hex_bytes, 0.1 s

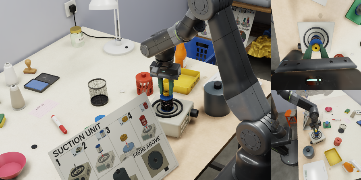R 42 997 1468, 0 100 -1, -94 0 35, 27. Camera 1157, -4 56 83, 100 8 0

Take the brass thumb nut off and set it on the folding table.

8008007A4800800800FFF
